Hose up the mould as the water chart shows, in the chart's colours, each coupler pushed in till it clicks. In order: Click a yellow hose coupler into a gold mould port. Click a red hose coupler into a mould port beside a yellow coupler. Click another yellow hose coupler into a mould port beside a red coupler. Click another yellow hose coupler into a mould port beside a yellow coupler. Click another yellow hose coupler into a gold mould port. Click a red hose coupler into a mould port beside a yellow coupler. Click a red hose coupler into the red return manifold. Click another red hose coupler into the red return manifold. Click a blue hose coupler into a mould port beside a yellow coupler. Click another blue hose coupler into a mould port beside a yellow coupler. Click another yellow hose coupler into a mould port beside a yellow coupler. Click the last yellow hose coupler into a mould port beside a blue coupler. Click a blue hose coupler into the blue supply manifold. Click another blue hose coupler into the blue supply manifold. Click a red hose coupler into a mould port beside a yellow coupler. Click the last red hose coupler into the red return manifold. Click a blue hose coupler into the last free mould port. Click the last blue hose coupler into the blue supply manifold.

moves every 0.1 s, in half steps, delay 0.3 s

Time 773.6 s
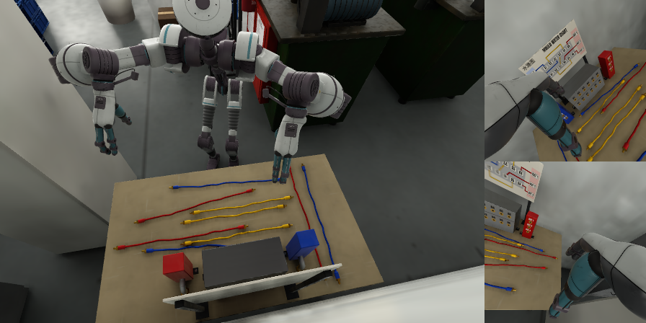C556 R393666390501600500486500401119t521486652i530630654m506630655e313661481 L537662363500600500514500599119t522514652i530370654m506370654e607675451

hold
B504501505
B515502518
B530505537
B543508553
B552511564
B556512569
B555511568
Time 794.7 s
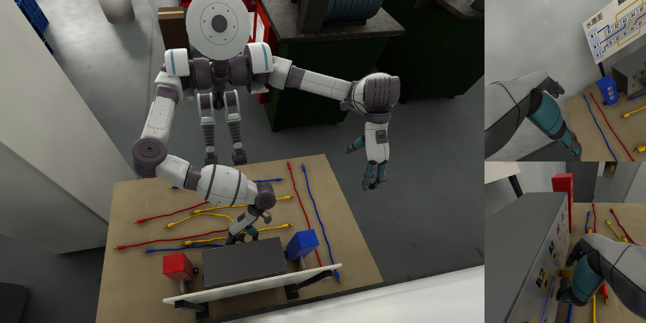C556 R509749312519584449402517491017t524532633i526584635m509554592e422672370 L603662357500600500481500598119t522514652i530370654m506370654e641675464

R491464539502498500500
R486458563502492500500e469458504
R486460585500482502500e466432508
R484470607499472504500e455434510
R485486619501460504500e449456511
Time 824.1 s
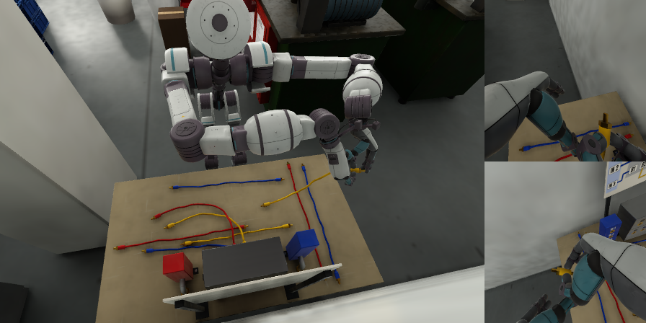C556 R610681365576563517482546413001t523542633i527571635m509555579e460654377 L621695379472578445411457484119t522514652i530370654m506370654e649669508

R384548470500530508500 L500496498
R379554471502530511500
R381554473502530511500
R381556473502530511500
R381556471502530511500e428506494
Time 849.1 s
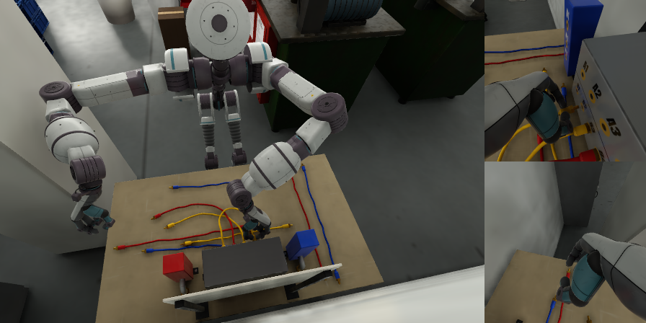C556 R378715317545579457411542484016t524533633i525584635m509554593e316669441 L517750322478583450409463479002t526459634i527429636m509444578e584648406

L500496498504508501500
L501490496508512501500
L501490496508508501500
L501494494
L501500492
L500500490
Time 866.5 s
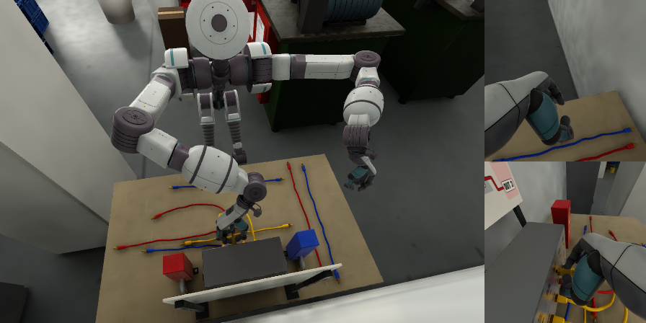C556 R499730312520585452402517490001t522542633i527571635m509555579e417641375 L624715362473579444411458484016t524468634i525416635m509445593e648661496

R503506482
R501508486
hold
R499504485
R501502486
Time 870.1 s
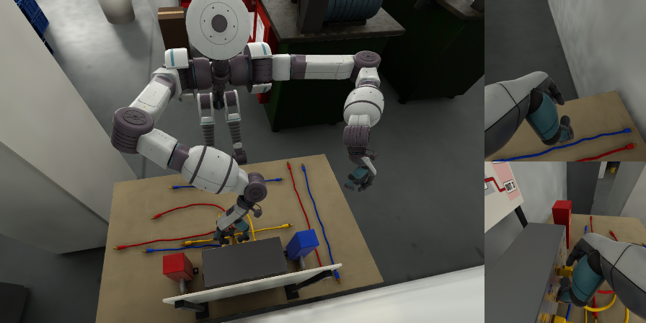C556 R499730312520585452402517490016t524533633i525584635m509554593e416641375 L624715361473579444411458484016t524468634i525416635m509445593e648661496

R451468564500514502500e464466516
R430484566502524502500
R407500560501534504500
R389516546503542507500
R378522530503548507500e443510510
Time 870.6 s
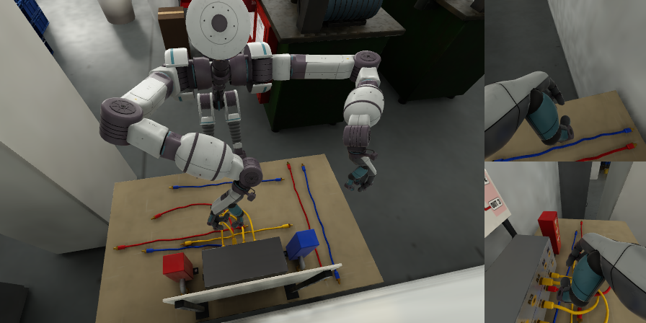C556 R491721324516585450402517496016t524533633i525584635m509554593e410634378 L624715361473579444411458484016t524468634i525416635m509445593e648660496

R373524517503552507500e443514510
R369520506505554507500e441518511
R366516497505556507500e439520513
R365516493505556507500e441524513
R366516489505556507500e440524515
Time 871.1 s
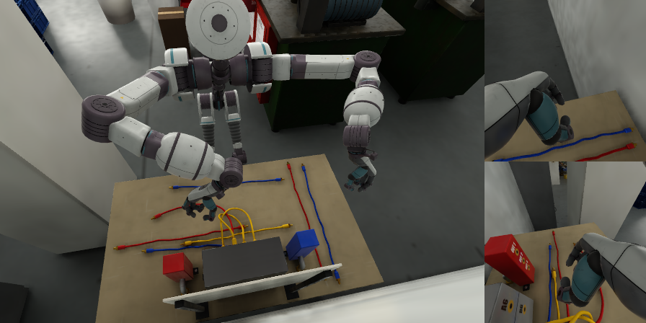C556 R461724334493586449407513534016t524533633i525584635m509554593e395634381 L624715361473579444411458484016t524468634i525416635m509445593e648660496

R366518489505556507500e440526517
R365516491505556507500e439528519
R365514491505556505500e441524521
R365514491505556505500
R374520490506552503500
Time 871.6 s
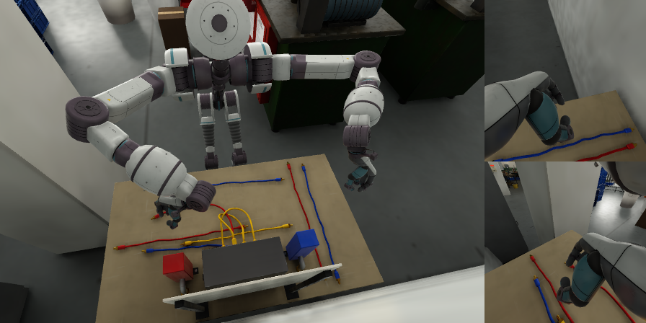C556 R426728332467586462433507574016t524533633i525584635m509554593e378640385 L624715361473579444411458484016t524468634i525416635m509445593e648660496

R386534491506548503500
R406548490506538503500
R434568494504526503500e490536498
R462580497502516502500
R484580499
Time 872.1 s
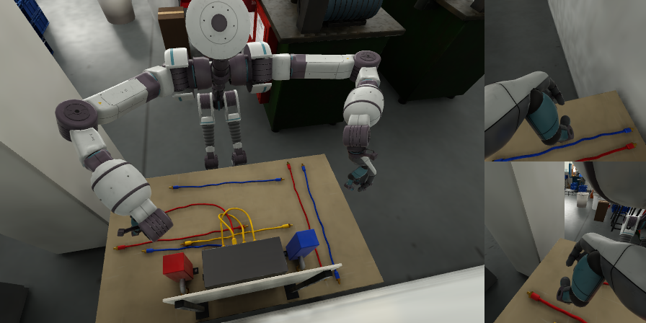C556 R393734331453587486474501596016t524533633i525584635m509554593e364648390 L624715361473579444411458484016t524468634i525416635m509445593e648660496

R498564500
R502544500
R500522500
R500508502
hold
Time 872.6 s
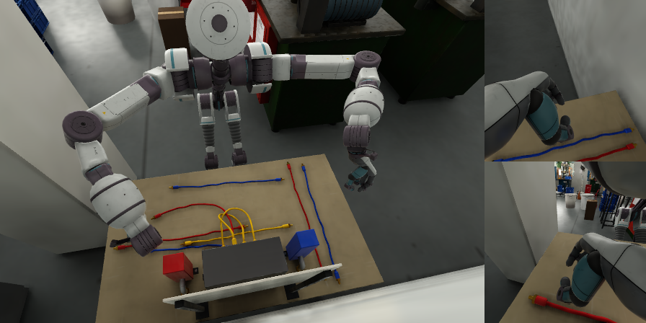C556 R386752330450586492484499599016t524533633i525584635m509554593e364658388 L624715361473579444411458484016t524468634i525416635m509445593e648660496

hold
hold
R496504491
R489508482
R482512468
R476516457500498500500
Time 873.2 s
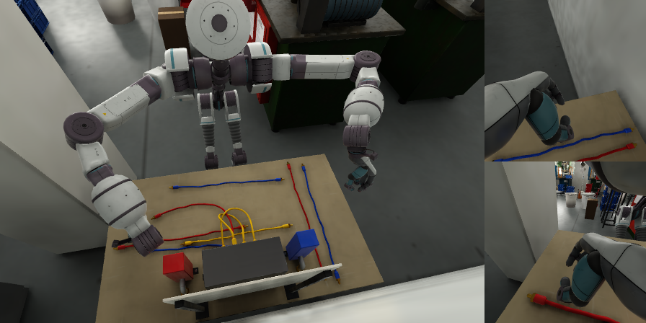C556 R386754330450586492483500599016t524533633i525584635m509554593e365659388 L624715361473579444411458484016t524468634i525416635m509445593e648660496

R471520450
R471522450
R476524457498498500500
R482526468
R489530484
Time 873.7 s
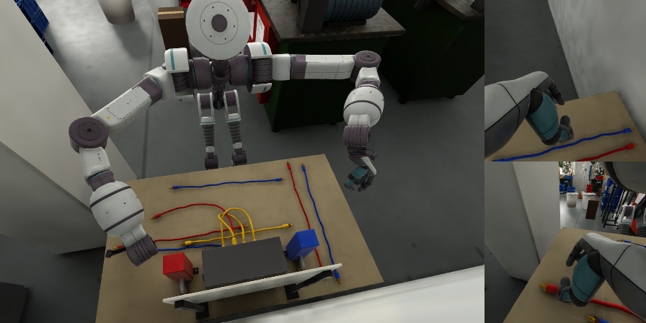C556 R381757322451587492483499598016t524533633i525584635m509554593e369663385 L624715361473579444411458484016t524468634i525416635m509445593e648660496

R495530493
R498526500
R500516500
R500508500
Rt500500501e504496499
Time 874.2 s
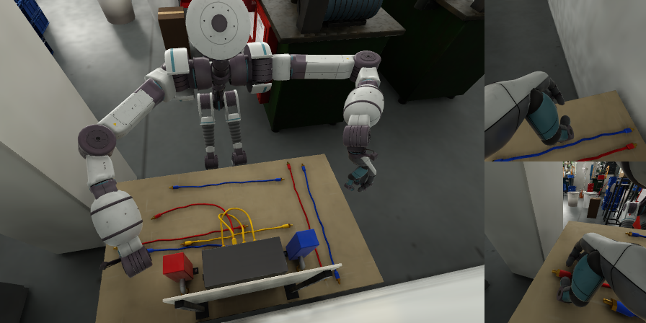C556 R377764315451587491482500598016t524533633i525584635m509554593e373669382 L624715361473579444411458484016t524468634i525416635m509445593e648660496

hold
hold
R500502500t500501501i500499501
R500500500t499504500i500496500
Ri501495500
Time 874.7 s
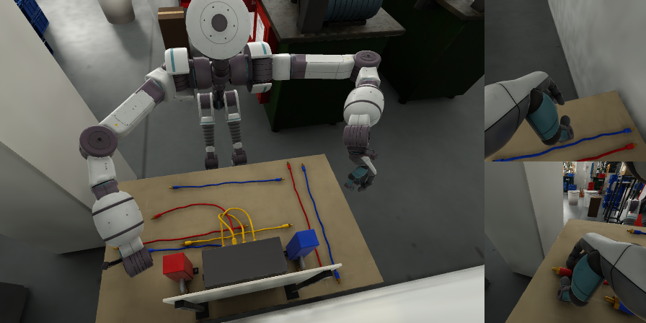C556 R377766315451587490482501598016t524533633i525584635m509554593e374669382 L624715361473579444411458484016t524468634i525416635m509445593e648660496

Ri501495500
Rt500502500i501495500
Ri500495500
Rt500502500i500495500
Rt500502500i501495500
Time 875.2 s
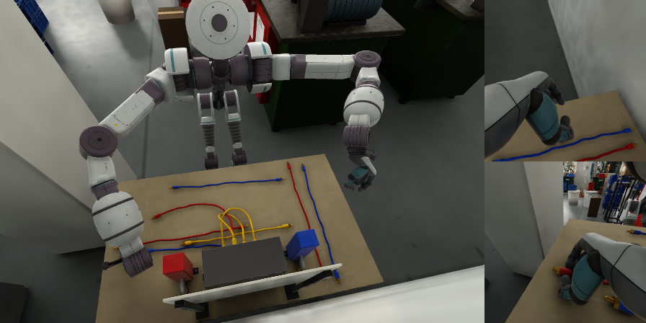C556 R377766315451587491482500598010t524537633i526579635m509554593e374669382 L624715361473579444411458484016t524468634i525416635m509445593e648660496

Rt500503500i501495500
Rt500499500i500499500
Rt501507497i501494496m500500498
R500500500t501514493i502487492m500499496
R500494498t502517492i503485491
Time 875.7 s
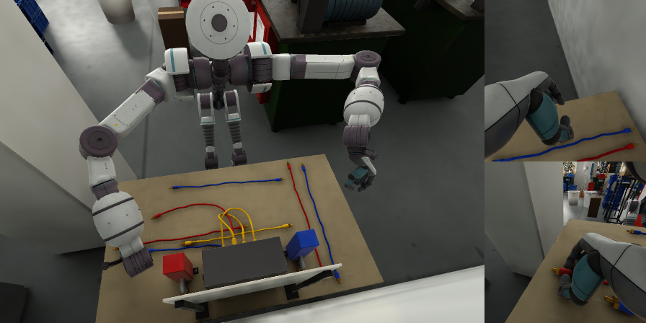C556 R377766315451587491482500598004t525539633i527572636m509554593e374669382 L624715361473579444411458484016t524468634i525416635m509445593e648660496

R500482500t501511495i502490494m500500496
R496464499500498502500t501509498i501492497m500500496
R490446500498496502500t501508498m500500496
R478424498494492501500m500500496
R466408496489488502500m500500496
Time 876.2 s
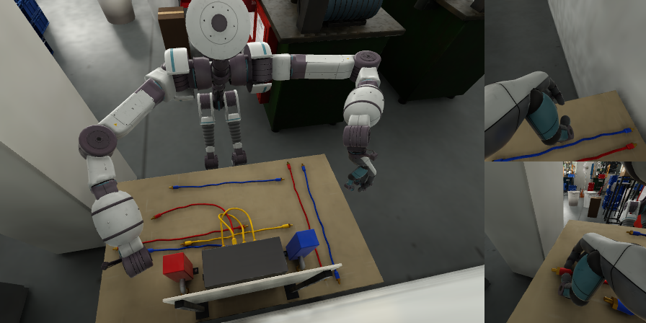C556 R377764315451587491482500598002t524541632i527571634m509554588e374668382 L624715361473579444411458484016t524468634i525416635m509445593e648660496

R454392495485482503500t502509496i502491495m500500496e443428544
R444384493481480505500i502492496m500500497e437422555
R440378495479478502500m500501497
R438378492479476502500
R438382494481476503500m500502499
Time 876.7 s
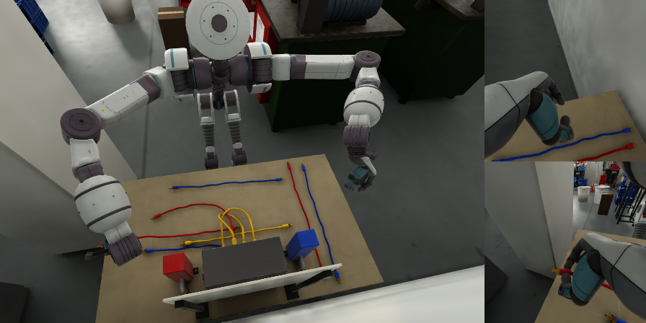C556 R369742313451584478471508595002t524541633i527571635m509554581e364655389 L624715361473579444411458484016t524468634i525416635m509445593e648660496

R438380492481476503500t502510496i501490495e425482575
R439378490480476500500t502512495i502488494e420508576
R434380492480476500500t502514493i502486492e427512576
R434380492478476500500t503516492i503484491e433520573
R436380492478474498500t503518491i503483490e442516568
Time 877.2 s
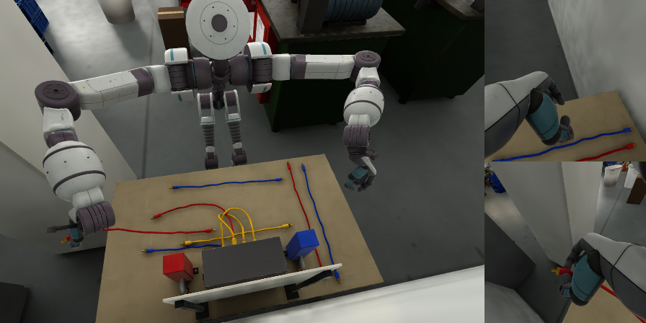C556 R354710310458578453451524584003t524541633i527571635m509556579e345642407 L624715361473579444411458484016t524468634i525416635m509445593e648660496

R436380492480474498500t503519491e447526565
R438380492480474498500e454526560
R448396494480474496500e462530548
R464410495483474495500e470528539
R498446500489476496500e478528528
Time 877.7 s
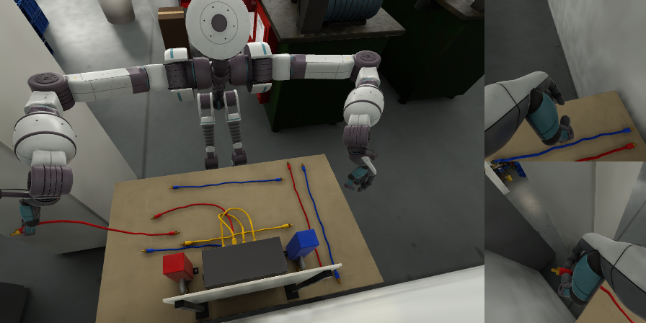C556 R338679307473568432435539565002t524541632i527571635m509556579e328647425 L624715361473579444411458484016t524468634i525416635m509445593e648660496

R533482506494478497500
R573520510498480498500
R599546513502482498500
R613564515506482499500
R617568518508480500500
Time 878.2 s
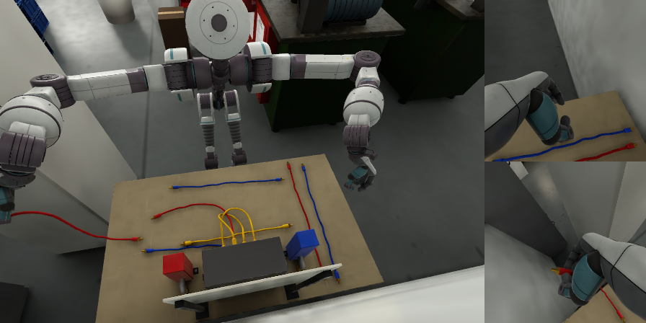C556 R337663307491562422425547546002t524541633i527571635m509556579e322653434 L624715361473579444411458484016t524468634i525416635m509445593e648660496

R617570518509480498500e509500483
R617570518509480498500e515496476
R619566518509480498500e520492469
R619568518511480498500
R617568516510480500500
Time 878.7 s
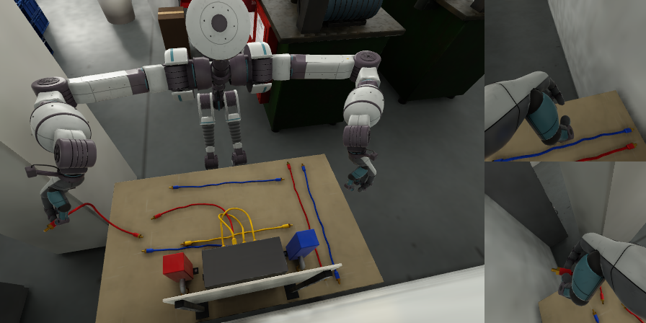C556 R366679311504566425418546535002t524541633i527571635m509556579e322655431 L624715361473579444411458484016t524468634i525416635m509445593e648660496

R617570518510480500500
R617568518508480500500e536496452
R617566518508482500500e538492450
R617564518508480500500e547494444
R617566518510480500500e550498442
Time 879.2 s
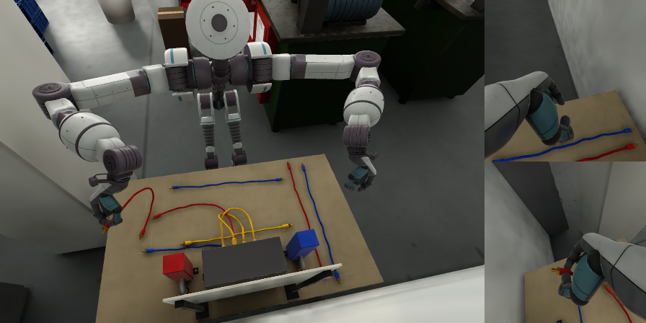C556 R397697316516571431413543524002t524541633i527571635m509556579e329655422 L624715361473579444411458484016t524468634i525416635m509445593e648660496

R615568516510480500500e556500439
R615566516508480501500
R617564518508480501500
R617566518508480501500
R617566518508480501500t503517492i503484491m500500499e577512437
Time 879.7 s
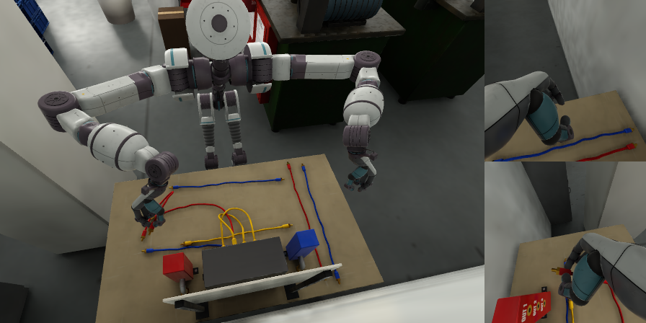C556 R427714321526576440410541513002t524541633i527571635m509556579e341654407 L624715361473579444411458483016t524468634i525416635m509445593e648661496

R615566516506480501500t504519491i504483490e578510442
R612564513506482501500e584516443
R602564507506484501500t504519490i502482489e581520448
R583560491506486501500e571524459
R562558475504488501500e561528467
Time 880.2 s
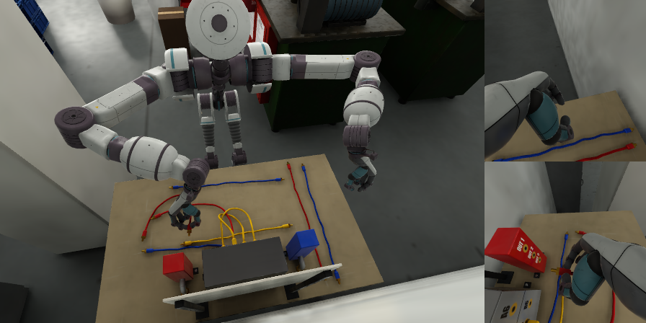C556 R458732326534580450408539499002t524541633i527571635m509556578e360656391 L624715361473579444411458483016t524468634i525416635m509445593e648660496

R538548460e547522476
R521540453500498500500e532524484
R509526455e520518490
R505518464e511512494
R503506476
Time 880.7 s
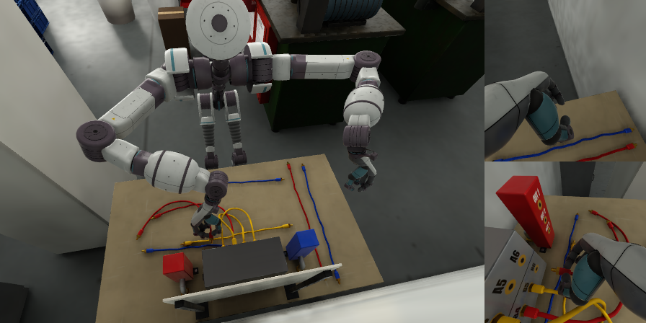C556 R475746321537582456407537493002t525541633i528571635m509556578e378662380 L624715361473579444411458484016t524468634i525416635m509445593e648660496

R501500486t503518491i502484490
Rt503514494i502487493m500500499
Rt502510496i499491495
Rt502508496i497492495
Ri499492496
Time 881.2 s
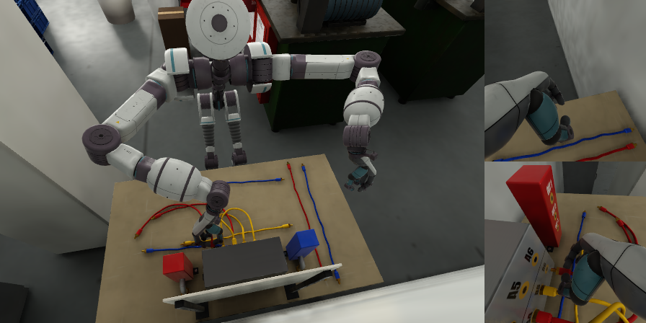C556 R477749314537582456407537492002t525541633i531571635m509556578e382665378 L624715361473579444411458484016t524468634i525416635m509445593e648660496

Rm500500501
hold
hold
hold
hold
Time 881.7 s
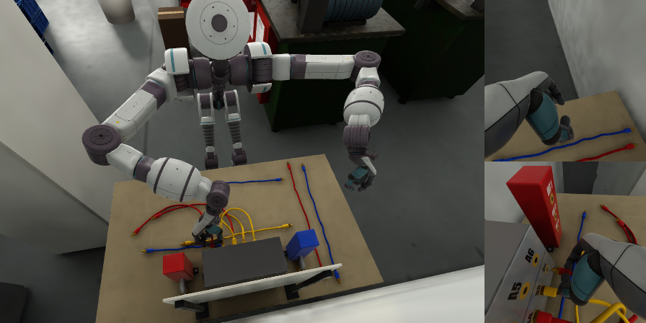C556 R477749314537582456408537492003t525541633i527571635m509556577e382665378 L624715361473579444411458484016t524468634i525416635m509445593e648660496

hold
hold
hold
hold
hold
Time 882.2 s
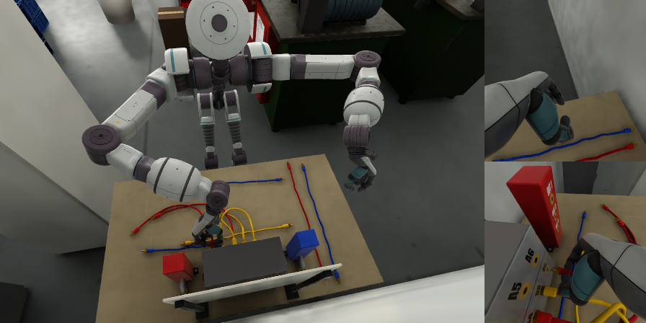C556 R477749314537582456408537492003t525541633i527571635m509556578e382665378 L624715361473579444411458484016t524468634i525416635m509445593e648660496

hold
hold
hold
hold
hold
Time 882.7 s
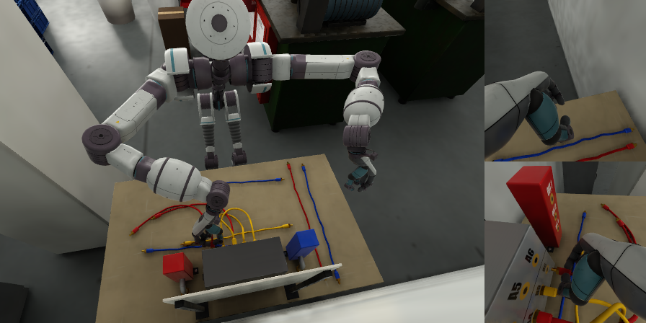C556 R477749314537582456408537492003t525541633i527571635m509556578e382665378 L624715361473579444411458484016t524468634i525416635m509445593e648660496

hold
hold
R503500494500498500500
R504502489
R505502487500498500500
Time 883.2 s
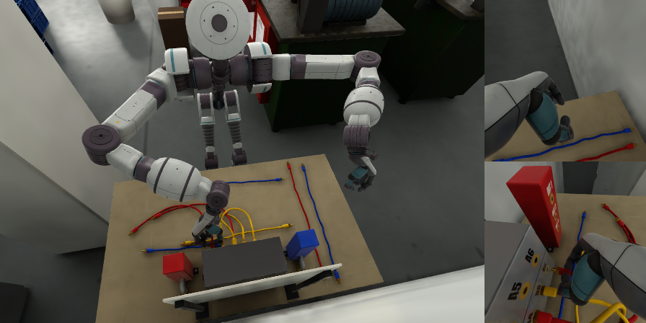C556 R477749314537582456408537492003t525541633i527571635m509556578e382665378 L624715361473579444411458484016t524468634i525416635m509445593e648660496

R504500489
R501500492
R499502496
R498504498
R498506498
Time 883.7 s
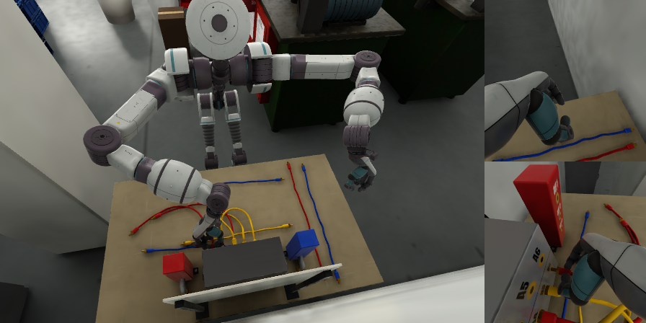C556 R477749312537582456408537491003t525541633i527571635m509556578e383665378 L624715361473579444411458484016t524468634i525416635m509445593e648660496

R501502496
R501498496
R501496494t502509496i502491495
R501498494t502511496i502489494
Rt503513495i503487493
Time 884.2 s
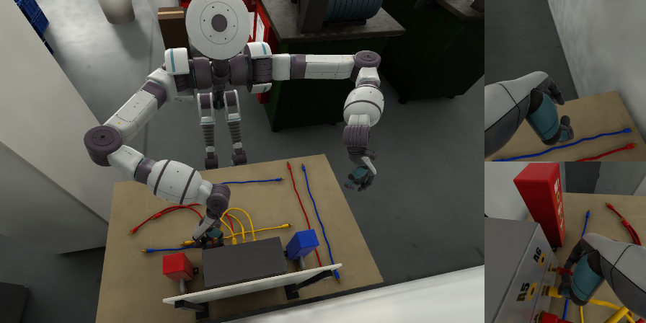C556 R477750311537582456408537491003t525541632i527571635m509556578e383666378 L624715361473579444411458484016t524468634i525416635m509445593e648660496

R501500496t503515494i503485492
Rt503517492i503484490
Rt503519491i503482489
hold
hold
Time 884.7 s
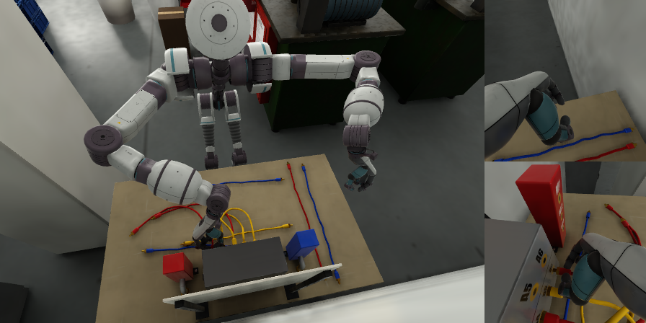C556 R477750311537582456408537491002t525541632i528571635m509556578e383666378 L624715361473579444411458484016t524468634i525416635m509445593e648660496

R501500494
R501500492
R502500490
R503502486
R503502484
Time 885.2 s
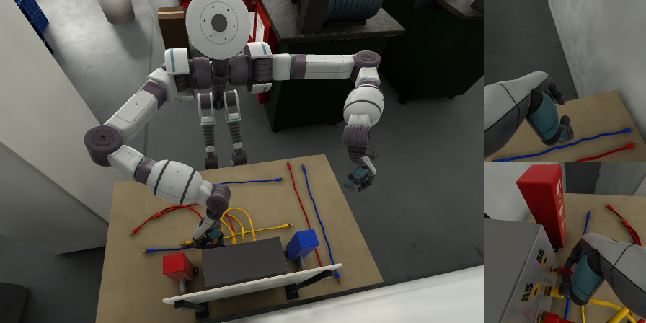C556 R478750310537582456408537491002t524542632i527571635m509556578e383666378 L624715361473579444411458484016t524468634i525416635m509445593e648660496

R504500480
R504496478
R504496478
R504498478
R503502484
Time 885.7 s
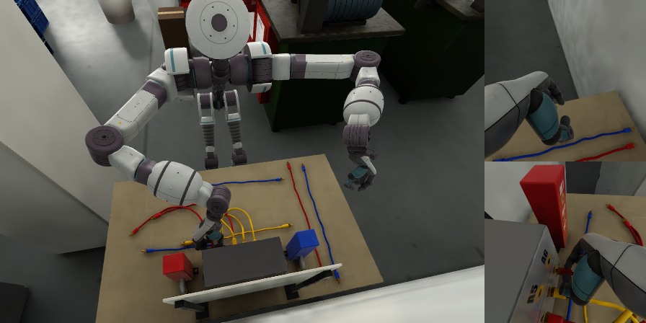C556 R478749309537582456408537491002t523542632i527571635m509556578e384666377 L624714362473579444411458484016t524468634i525416635m509445593e648660496

R501504484
R501508484
R503508484
R505506485
R505502485
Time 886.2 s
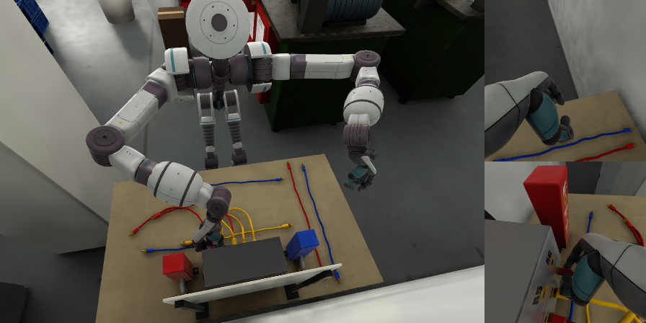C556 R478749307537582456408537491002t522542632i527571635m509556578e385666377 L624714362473578444411458484016t524468634i525416635m509445593e648660496

R505500485
R504500489
R501502494
R500502500
R500502502
R502502502t504518491
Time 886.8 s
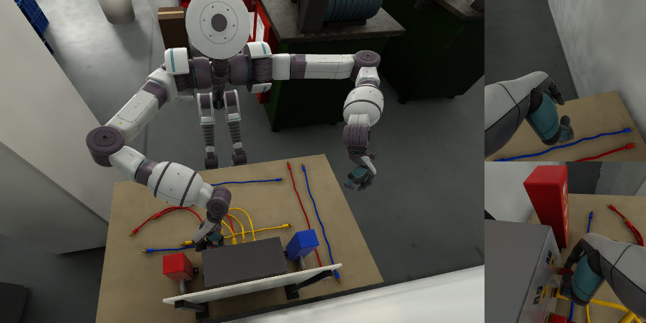C556 R478749307537582456408537491002t522542632i527571635m509556578e385666377 L624715362473579444411458484016t524468634i525416635m509445593e648660496

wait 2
Rt502510496i502490495
Rt501500500i500499500
Rt500499500i500501500
hold
Rt500499500
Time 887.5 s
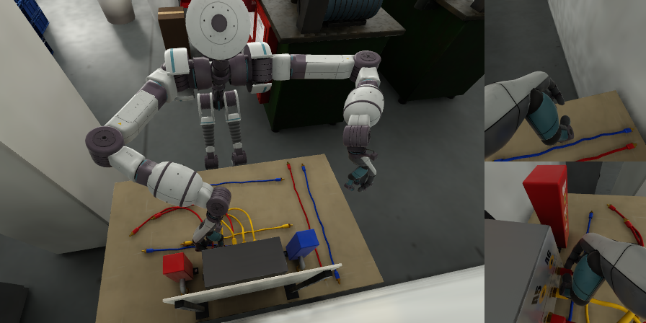C556 R478749308537582456408537491002t523542632i527571635m509556578e384666377 L624715361473579444411458484016t524468634i525416635m509445593e648660496

Ri500501500
Rt500495501i499505500m500500501
Rt501490501i498511499m500499506
Rt501491501i498511499m500497509
Rt501497500i499506500m500498509
Rt501501500i500501501m500500507
Rm500501505
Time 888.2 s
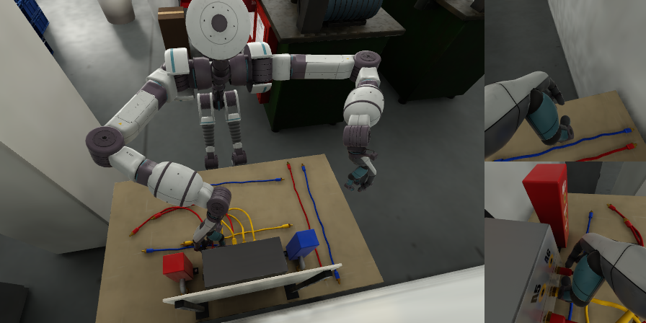C556 R478750308537582456408537491015t523533633i526581635m509555582e385666377 L624715361473579444411458484016t524468634i525416635m509445593e648660496

Ri500499500m499501504
hold
Rm500500501
hold
R498498502
